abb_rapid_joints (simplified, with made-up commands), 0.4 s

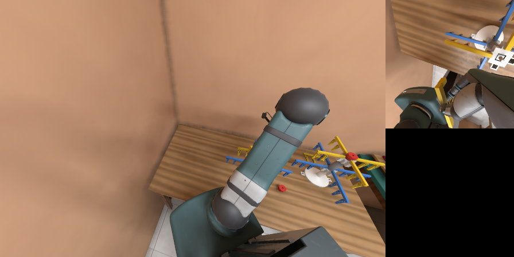R joints 62 31 101 102 3, 208 -245 360, -44 90 3, -5 1 -100, 3, tips 16 33 124, 16 58 126, 7 45 63. Torso joints 650. Base. Head -20 48. Camera 14 146 881, 63 -23 -74, -34 -94 0
MoveAbsJ [62.2,31.5,101.2,101.8,2.7], v10, fine, tool0;
g_MoveTo 3.3;
Set_thumb [16.2,33.2,124.5];
Set_index [15.8,57.5,125.5];
Set_middle [6.8,45.4,62.5];
Set_torso [650.0];
Set_base [0.0,0.0,0.0];
Set_head [-20.1,47.5];

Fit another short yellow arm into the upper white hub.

MoveAbsJ [62.3,31.5,101.2,101.8,2.6], v150, fine, tool0;
g_MoveTo 0.0;
Set_thumb [17.5,40.4,122.2];
Set_index [16.9,49.6,122.9];
Set_middle [6.8,45.5,62.5];
Set_base [40.1,-4.6,-13.5];
Set_head [-20.0,47.5];
